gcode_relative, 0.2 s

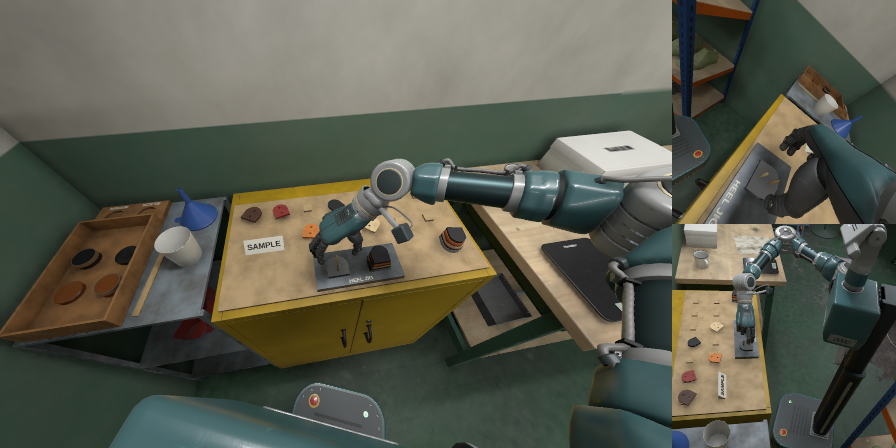R 402 65 105, -1 0 -100, -40 92 0, 65, tips 15 7 124, 24 87 126, 7 87 125, -10 41 65, -21 39 59. Base. Head 12 51. Camera 128 13 561, 62 13 -78, 20 -98 0

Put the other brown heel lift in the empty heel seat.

G91 G1 X0.7 Y-0.3 Z3.2 A0.0 B0.0 C0.0 S64.9
M100 (ring) 0.0 -1.1 1.1
